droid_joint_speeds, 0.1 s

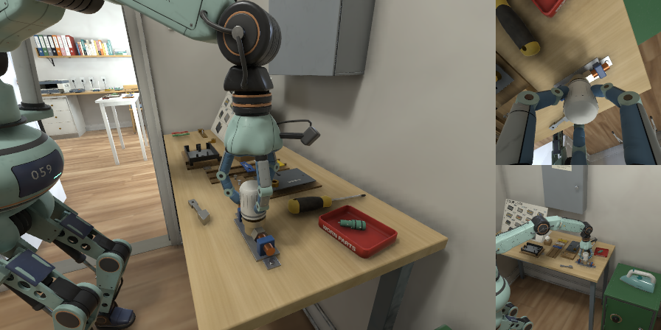R joints 18 61 46 3 64 113, 623 -219 85, 0 -1 -100, -67 -74 1, 38, tips 0 -24 145, 24 15 146, -24 15 146. Torso joints 241. Camera 622 -576 296, -2 92 -38, 100 1 -3

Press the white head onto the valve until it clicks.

[0.00, 0.03, 0.00, 0.00, -0.03, 0.00, 0.84, 0.000, 0.000, 0.000, 0.000, 0.000, 0.000, 0.000, 0.000, 0.000, 0.000]
